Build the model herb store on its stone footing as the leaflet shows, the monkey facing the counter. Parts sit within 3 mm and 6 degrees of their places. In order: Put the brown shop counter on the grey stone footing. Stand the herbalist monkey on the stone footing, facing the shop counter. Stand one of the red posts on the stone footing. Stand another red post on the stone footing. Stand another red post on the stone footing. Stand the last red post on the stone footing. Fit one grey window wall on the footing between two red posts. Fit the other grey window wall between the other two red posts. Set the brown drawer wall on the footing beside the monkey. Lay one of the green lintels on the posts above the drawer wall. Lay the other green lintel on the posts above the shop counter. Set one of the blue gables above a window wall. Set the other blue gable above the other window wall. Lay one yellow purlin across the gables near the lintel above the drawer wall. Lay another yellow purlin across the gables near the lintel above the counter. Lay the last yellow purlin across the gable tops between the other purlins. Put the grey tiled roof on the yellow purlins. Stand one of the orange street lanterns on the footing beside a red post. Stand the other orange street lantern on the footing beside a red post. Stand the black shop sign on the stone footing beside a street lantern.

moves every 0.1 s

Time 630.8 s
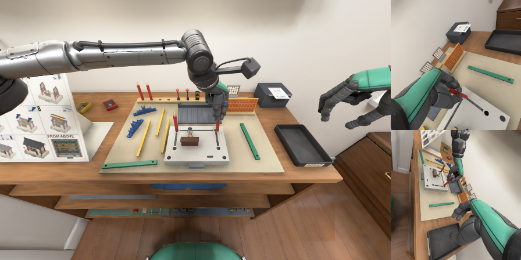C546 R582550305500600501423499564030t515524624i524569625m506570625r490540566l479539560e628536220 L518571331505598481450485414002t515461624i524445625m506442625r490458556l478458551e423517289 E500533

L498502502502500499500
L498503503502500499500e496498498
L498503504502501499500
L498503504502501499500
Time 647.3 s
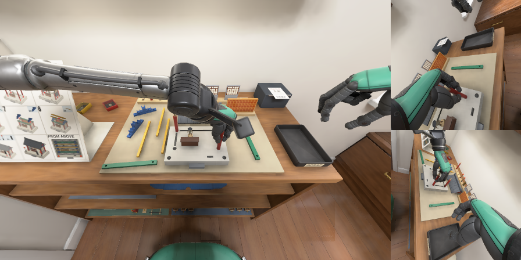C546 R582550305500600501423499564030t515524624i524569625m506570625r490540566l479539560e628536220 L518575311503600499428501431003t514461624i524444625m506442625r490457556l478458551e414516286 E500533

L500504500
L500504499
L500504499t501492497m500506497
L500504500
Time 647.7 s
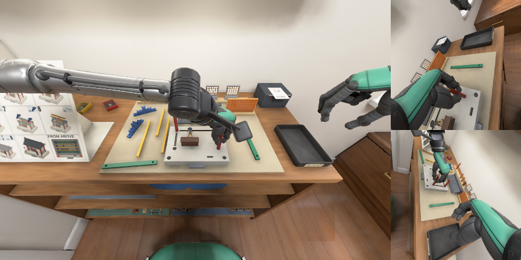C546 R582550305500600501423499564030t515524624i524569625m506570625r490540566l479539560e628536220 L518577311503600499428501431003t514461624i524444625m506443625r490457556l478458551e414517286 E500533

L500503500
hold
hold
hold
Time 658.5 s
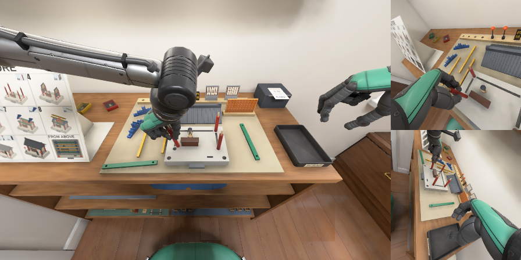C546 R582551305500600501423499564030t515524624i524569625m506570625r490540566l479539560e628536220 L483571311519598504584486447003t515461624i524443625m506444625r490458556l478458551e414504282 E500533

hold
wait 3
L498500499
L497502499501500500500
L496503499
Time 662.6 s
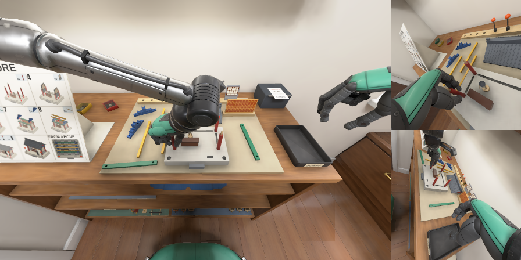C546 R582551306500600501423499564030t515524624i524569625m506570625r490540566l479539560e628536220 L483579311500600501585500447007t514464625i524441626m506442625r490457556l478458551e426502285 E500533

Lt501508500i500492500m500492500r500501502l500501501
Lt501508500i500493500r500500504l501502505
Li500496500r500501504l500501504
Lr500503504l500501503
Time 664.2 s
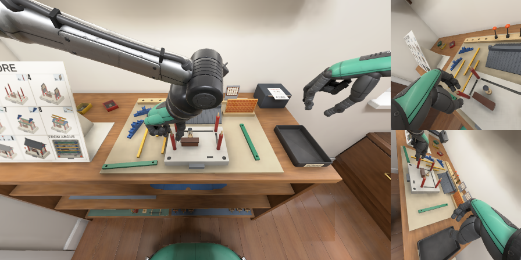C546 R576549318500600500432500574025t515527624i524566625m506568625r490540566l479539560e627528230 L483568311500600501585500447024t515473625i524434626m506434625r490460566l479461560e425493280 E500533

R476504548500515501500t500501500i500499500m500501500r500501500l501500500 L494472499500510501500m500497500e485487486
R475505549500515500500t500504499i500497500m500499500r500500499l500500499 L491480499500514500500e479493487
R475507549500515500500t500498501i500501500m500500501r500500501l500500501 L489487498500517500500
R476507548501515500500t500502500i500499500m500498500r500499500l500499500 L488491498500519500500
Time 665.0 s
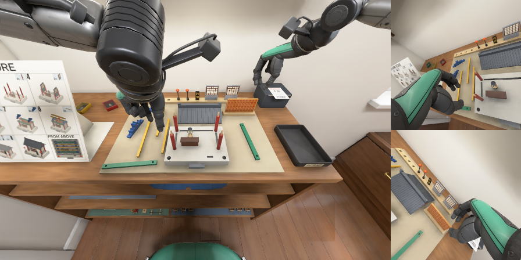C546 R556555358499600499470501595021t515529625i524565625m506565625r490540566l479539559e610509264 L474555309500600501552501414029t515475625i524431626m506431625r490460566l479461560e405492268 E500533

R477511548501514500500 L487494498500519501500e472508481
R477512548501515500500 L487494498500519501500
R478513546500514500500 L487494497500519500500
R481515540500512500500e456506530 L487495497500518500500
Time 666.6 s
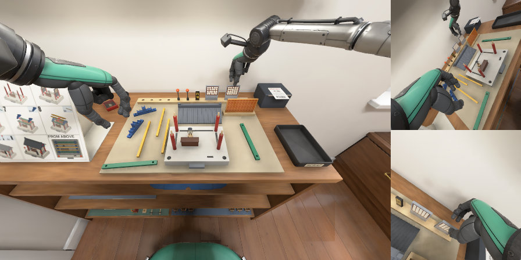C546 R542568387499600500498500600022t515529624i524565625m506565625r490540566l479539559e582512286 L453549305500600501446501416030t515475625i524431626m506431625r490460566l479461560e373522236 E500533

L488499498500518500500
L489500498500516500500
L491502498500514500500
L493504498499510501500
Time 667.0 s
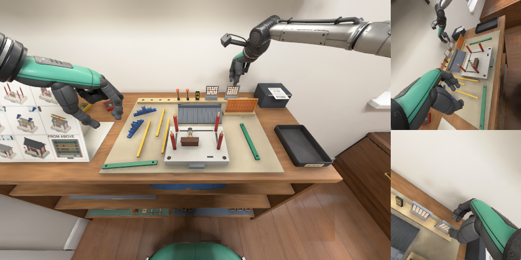C546 R542568387499600500498500600022t515529624i524565625m506565625r490540566l479539559e582512286 L448549305500600501428501431030t515475625i524431626m506431625r490460566l479461560e372525232 E500533

L495505499499506501500
hold
hold
hold
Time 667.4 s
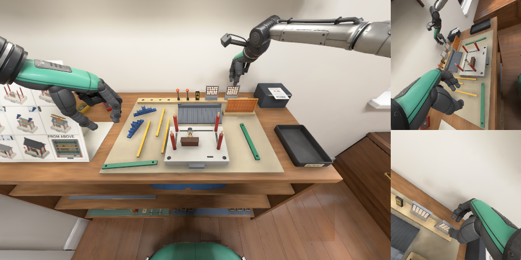C546 R542568387499600500498500600022t515528624i524565625m506565625r490540566l479539559e582512286 L447550304500600500424500435030t515475625i524431626m506431625r490460566l479461560e372526232 E500533

R500507499500502499500
R500513499500503498500
R500517499
R500515500500501500500
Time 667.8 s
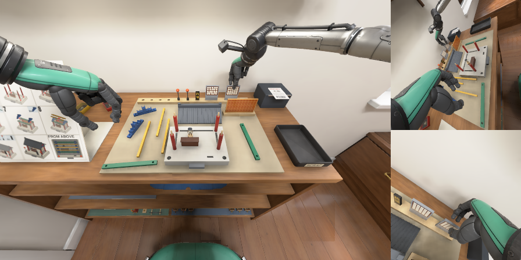C546 R542572387500600500501500600022t515528624i524565625m506565625r490540566l479539559e581513287 L447550304500600500424500435030t515475625i524431626m506431625r490460566l479461560e372526232 E500533

R501513500
R501511500
L500500499
R500502500
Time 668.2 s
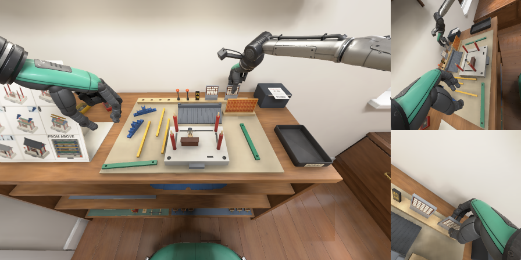C546 R543577387500600499501501600022t515528624i524565625m506565625r490540566l479539559e581515287 L447550304500600500424500435030t515475625i524431626m506431625r490460566l479461560e372526232 E500533

hold
Rt500505500i500496500m500496500
hold
Rt500505500i500495500m500496500
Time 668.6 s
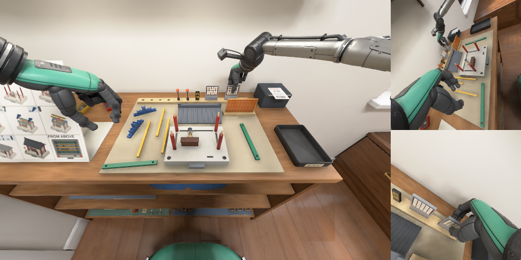C546 R543577387500600500501500600014t515533624i524562625m506562625r490540566l479539559e581515287 L447550304500600500424500435030t515475625i524431626m506431625r490460566l479461560e372526232 E500533

Rt500505500i500495500m500496500
Rt500504500i500495500m500496500
Rt500505500i500495500m500496500
Rt500505500i500495500m500496500
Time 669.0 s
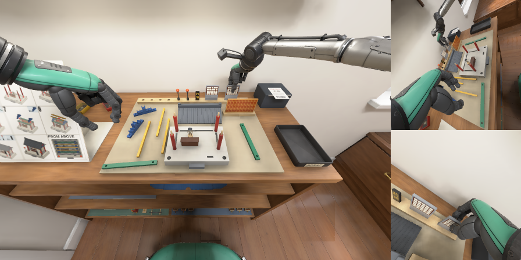C546 R543577387500600500501500600004t515537625i524556626m506557625r490540566l479539559e581515287 L447550304500600500424500435030t515475625i524431626m506431625r490460566l479461560e372526232 E500533

Rt500503500i500495500m500495500
Rt500502499i500499499m500499500
Rt501509496i499497498m500498498r500500499l500501499
Rt501516494i498494497m500496497r500500497l501501498
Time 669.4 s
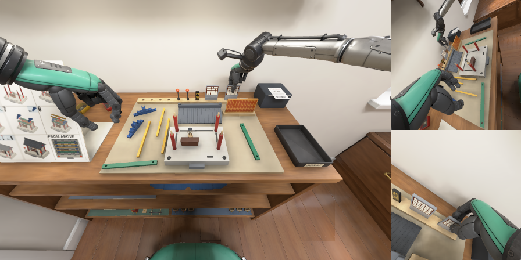C546 R543577387500600500501500600002t515538624i524555625m506556625r490540566l478539559e581515287 L447550304500600500424500435030t515475625i524431626m506431625r490460566l479461560e372526232 E500533

Rt502519493i498492497m500493496l501501497
Rt502517494i498491497r500500497
Rr500500497l500500498
Rm499492496r500500497l500500498
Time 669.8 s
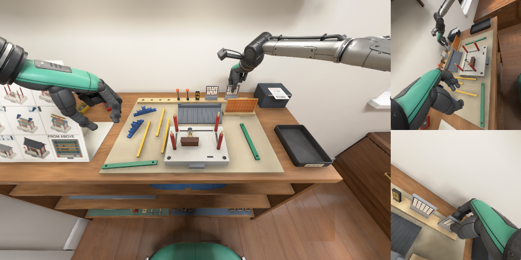C546 R543577387500600500501500600001t515540624i524555626m507556625r490540562l479540556e581515287 L447550304500600500424500435030t515475625i524431626m506431625r490460566l479461560e372526232 E500533

Rr500500497l500500498
hold
Rr500501497l500501498
hold
R500499499
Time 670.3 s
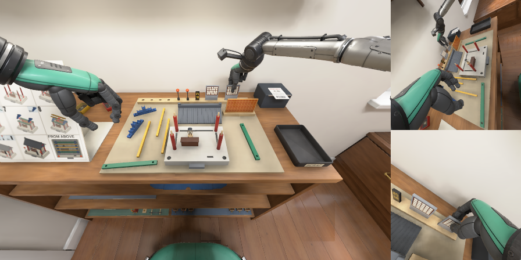C546 R543577387500600500501500600001t515540624i524555626m507556625r490541558l478541553e581515287 L447550304500600500424500435030t515475625i524431626m506431625r490460566l479461560e372526232 E500533

Rr500501498l500501498
R501499500
hold
Rt502516494r499502499
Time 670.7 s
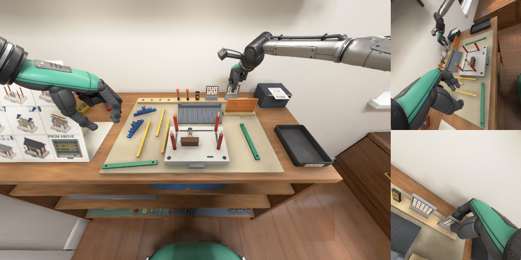C546 R543577387500600500501500600001t515539624i524555626m507556625r490542556l478542551e581515287 L447550304500600500424500435030t515475625i524431626m506431625r490460566l479461560e372526232 E500533

R500498499
R500492499
R500485499e499491498
R499476496501497500500
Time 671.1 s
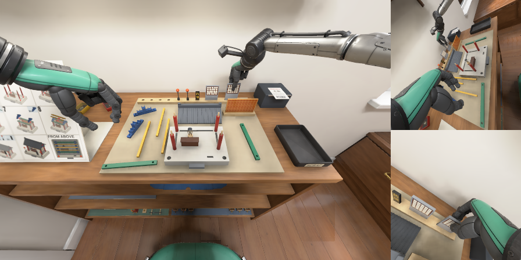C546 R543574387500600500501500600001t515539624i524555626m507556625r489543556l478542551e581514287 L447550304500600500424500435030t515475625i524431626m506431625r490460566l479461560e372526232 E500533

R497470491501494500500
R497470484501489500500
R495473479502484501500
R495477476503481501500
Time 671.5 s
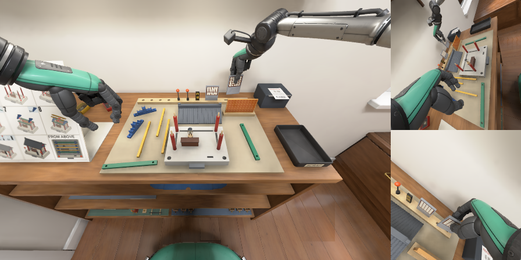C546 R541562381500600502486498599001t515539624i524555626m507556625r489543556l478542551e588509282 L447551304500600500424500435030t515475625i524431626m506431625r490460566l479461560e372526232 E500533

R495481475503481502500e525496483
R494485474502481502500
R494487474502481502500
R494489473502481502500
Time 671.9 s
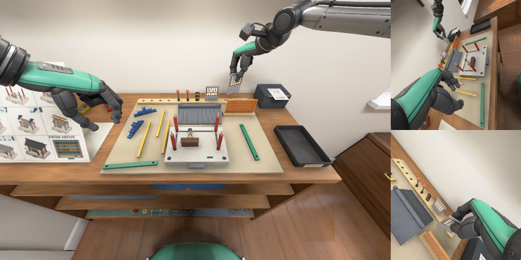C546 R539556371496600506459493591001t515539624i524555626m507556625r489543556l478542551e598509276 L447551304500600500424500435030t515475625i524431626m506431625r490460566l479461560e372526232 E500533

R494491474501482502500
R494492474501482502500
R494493473501481502500
R494494473501481502500
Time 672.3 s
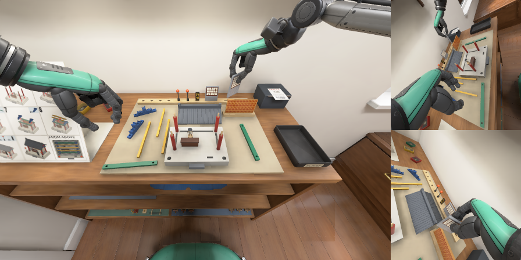C546 R536552359492599507436490576001t515539624i524555626m507556625r489543556l478542551e605513271 L447551304500600500424500435030t515475625i524431626m506431625r490460566l479461560e372526232 E500533

R494495473501481503500e512507491
R494496474500481503500e510507492
R494496474500481503500e508506494
R494499474500482502500
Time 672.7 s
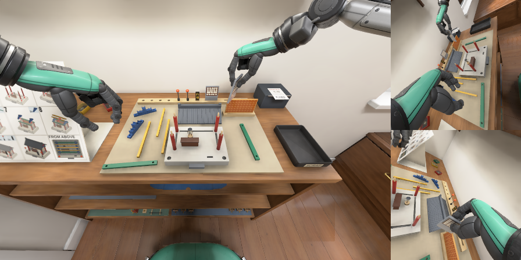C546 R533550348486599505418486556001t515539624i524555626m507556625r489543556l478542551e610516267 L447551304500600500424500435030t515475625i524431626m506431625r490460566l479461560e372526232 E500533

R494497474500482503500
R494499473500481503500
R494501473500481503500
R494503474499482503500
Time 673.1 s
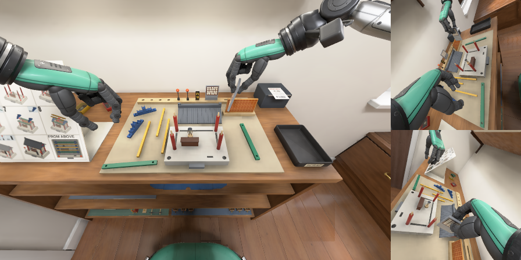C546 R530549337481598502407482532001t515539624i524555626m507556625r489543556l478542551e612519265 L447550304500600500424500435030t515475625i524431626m506431625r490460566l479461560e372526232 E500533

R493504475499481502500
R493507476499481502500
R493512477499483503500e501506500
R494521482499488502500
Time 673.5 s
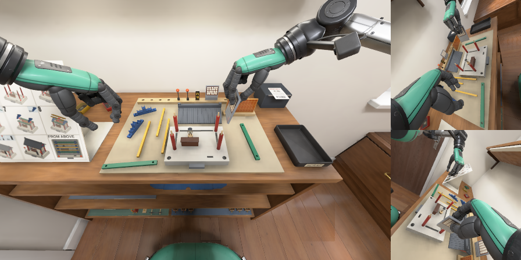C546 R527553326478597495403478506001t515539624i524555626m507556625r489543556l478542551e613522265 L447550304500600500424500435030t515475625i524431626m506431625r490460566l479461560e372526232 E500533

R495529489499493501500
R497531496
R498527499
R498520500
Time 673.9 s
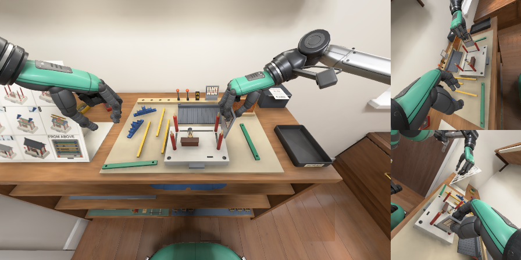C546 R526565323478597493403477500001t515539624i524555626m507556625r489543556l478542551e613527265 L447551304500600500424500435030t515475625i524431626m506431625r490460566l479461560e372526232 E500533

R498515499
R499508500
R500503500
hold
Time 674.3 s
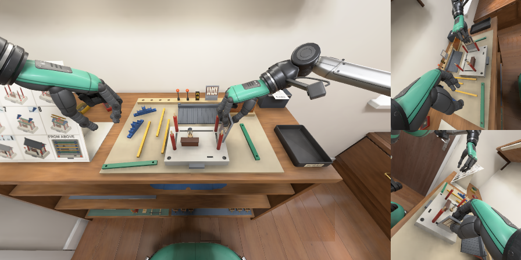C546 R525569323478597493403478500001t515539624i524555626m507556625r489543556l478542551e613529266 L447550304500600500424500435030t515475625i524431626m506431625r490460566l479461560e372526232 E500533

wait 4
R499500499
R497501499500501501500
R496502498499501501500
R496503498499501502500
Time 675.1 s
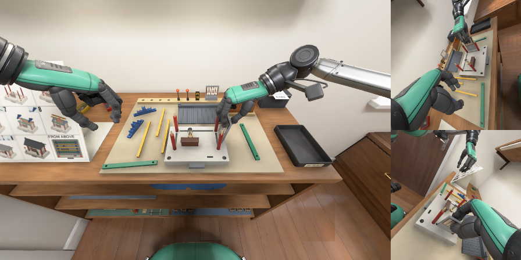C546 R524570322477597492403477501001t515539624i524555626m507556625r489543556l478542551e613529266 L447550304500600500424500435030t515475625i524431626m506431625r490460566l479461560e372526232 E500533

R495503498499501502500e500499500
R496503498499501502500t503516494
R497502499499501501500
R498503499
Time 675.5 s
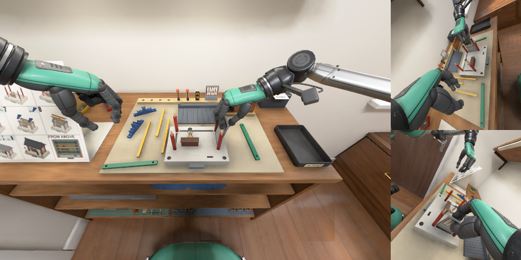C546 R522571322474596491403474503001t516539624i524555626m507556625r489543556l478542551e613529266 L447551304500600500424500435030t515475625i524431626m506431625r490460566l479461560e372526232 E500533

R500503499
hold
R502500500
R502500501
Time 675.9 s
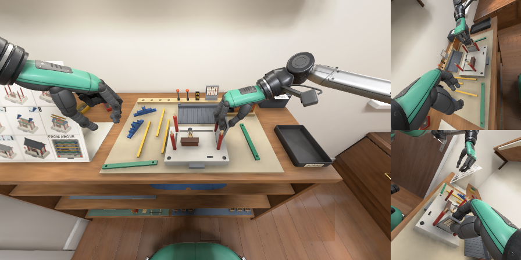C546 R523572322474596491403474503001t516539624i524555626m507556625r489543556l478542551e613529266 L447551304500600500424500435030t515475625i524431626m506431625r490460566l479461560e372526232 E500533

hold
R500500502
R498500502501500497500
R495500500502500493500
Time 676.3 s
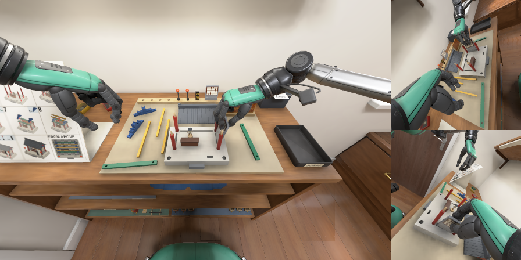C546 R522572323477597492403477503001t516539624i524555626m507556625r489543556l478542551e613529266 L447551304500600500424500435030t515475625i524431626m506431625r490460566l479461560e372526232 E500533

R493500499503500491500
R492501499503500491500
R493502498502500491500
R493502498502500491500
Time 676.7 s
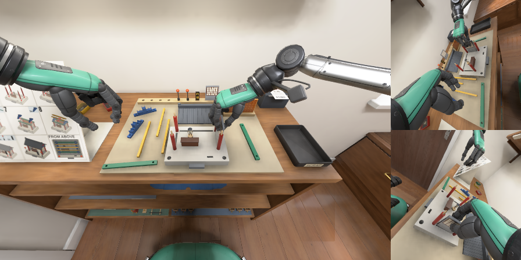C546 R520572322490599496401490503001t516539624i524555626m507556624r489543556l478542551e610526269 L447551304500600500424500435030t515475625i524431626m506431625r490460566l479461560e372526232 E500533

R494502498502500492500
R496503498502500495500
R498502499
R500503499
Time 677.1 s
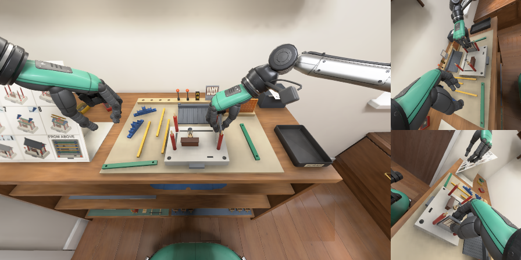C546 R519573322496600498400496502001t516539624i524555626m507556625r489543556l478542551e608524271 L447551304500600500424500435030t515475625i524431626m506431625r490460566l479461560e372526232 E500533

R500503499e500499500
Re499496500
hold
hold
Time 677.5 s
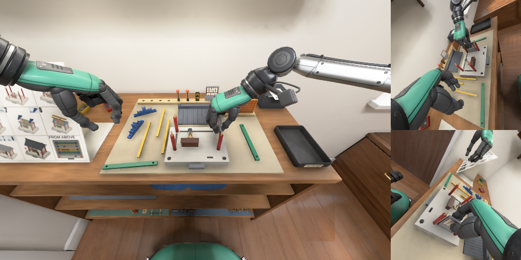C546 R519575322496600498400496502001t516539624i524555626m507556625r489543556l478542551e608523271 L447551304500600500424500435030t515475625i524431626m506431625r490460566l479461560e372526232 E500533

hold
R500500500t502513496i498492497m499494498
Rt501509497i499495498m499496498
Rt501503499i500498499m500499499
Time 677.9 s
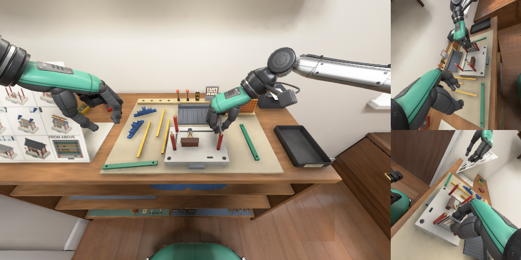C546 R519575322496600498400496502002t516539624i524555626m506556625r489543556l478542551e608523271 L447551304500600500424500435030t515475625i524431626m506431625r490460566l479461560e372526232 E500533

Rt500500499i500501500m501500500
Rt500499500i500501500m500501500
Rt500499500i500502500m500502500
Rt500498500i500502500m500503500
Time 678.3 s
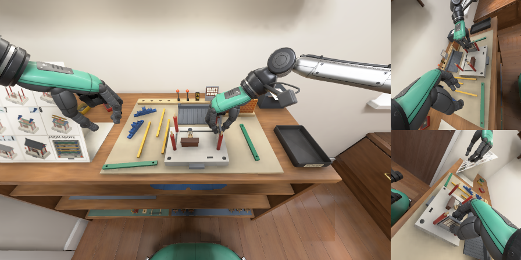C546 R519575322496600498400496502006t515537624i524557626m507558625r489543556l478542551e608523271 L447551304500600500424500435030t515475625i524431626m506431625r490460566l479461560e372526232 E500533

Rt500497500i500503500m500503500
Rt500497500i500503500r500499502l500499501
Rr500498504l500499504
Rr501497505l500499503
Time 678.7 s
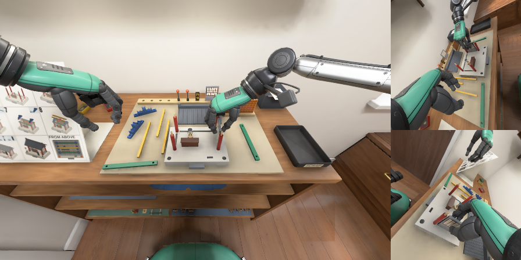C546 R519575322496600498400496502011t515534624i524560626m507560625r490541559l478541553e608523271 L447551304500600500424500435030t515475625i524431626m506431625r490460566l479461560e372526232 E500533

Rt500499500r500499506l501499505
hold
Rr500500504l500500503
Rl500500502
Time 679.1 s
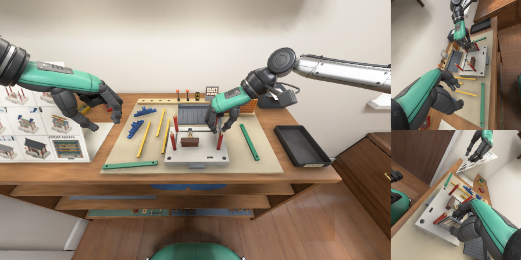C546 R519575322496600498400496502012t515533624i524561626m507560625r490540565l478540558e608523271 L447551304500600500424500435030t515475625i524431626m506431625r490460566l479461560e372526232 E500533

Rr500500502
R500498500r500500501 L499499500
R500490500l501500501 L494498500
R500481500t500497500i500503500m500503500 L489497500500500499500
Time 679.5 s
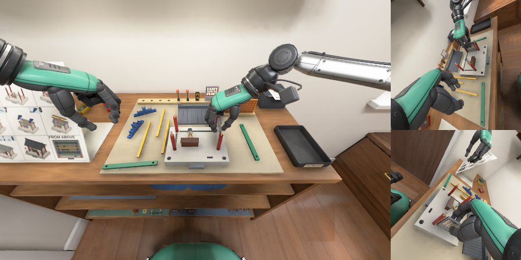C546 R519572322496600498400496502012t515533624i524561626m507561625r490540566l479540559e608523271 L445550304500600500424500435030t515475625i524431626m506431625r490460566l479461560e372526231 E500533

R500473502500502500500t500495500i500505500m500505500l501499501 L488499499
R500469506500505500500 L490501499
R500474514499511499500
R500483521499516499500
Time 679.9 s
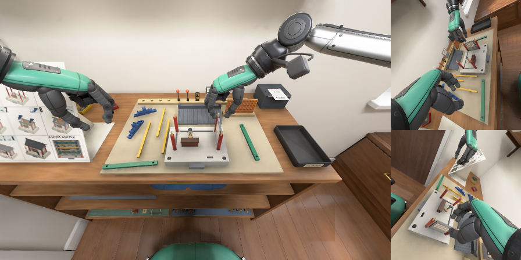C546 R519561326497600498401497514022t515529624i524565626m507565625r490540566l479539560e607519271 L442551304501600500424500435030t515475625i524431626m506431625r490460566l479461560e371528229 E500533

R500490525500518500500e495488502
R500493527501519500500 L500500500
R500494527500519499500
R500496527500519499500
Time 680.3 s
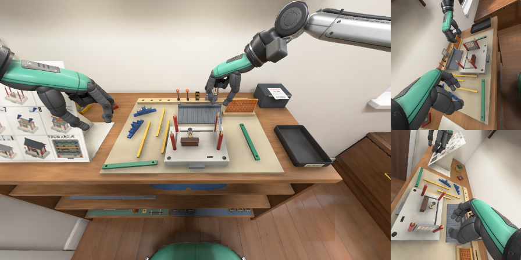C546 R519558337497600498409498540022t515529624i524565626m507565625r490540566l479539560e604514272 L442550304500600500424500435030t515475625i524431626m506431625r490460566l479461560e371528229 E500533

R500498528500519500500
R501498528501519500500
R500499528501519500500e487487506
R500500528500519499500e485487507
